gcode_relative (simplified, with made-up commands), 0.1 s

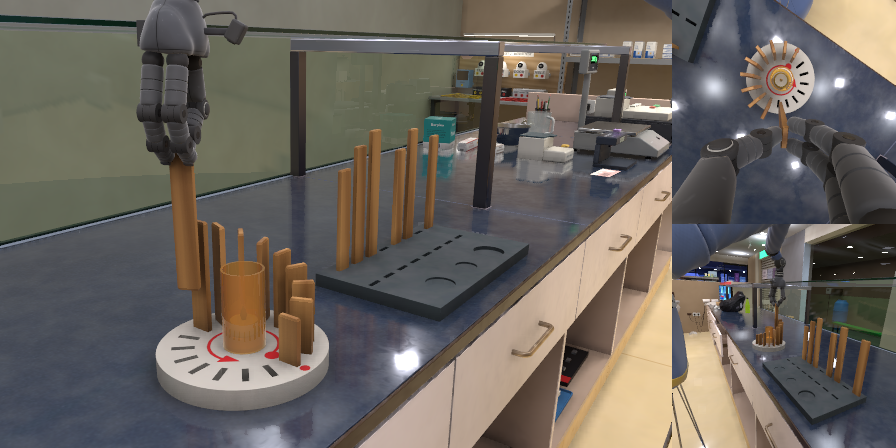R 764 283 294, -2 5 -100, -33 94 6, 2, tips 0 -12 175, 15 13 177, -15 12 177. Base. Camera 222 863 423, 46 -84 -28, -87 -49 2

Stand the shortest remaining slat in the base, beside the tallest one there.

G91 G1 X1.9 Y0.2 Z-14.6 A0.0 B0.0 C-0.9 S0.0
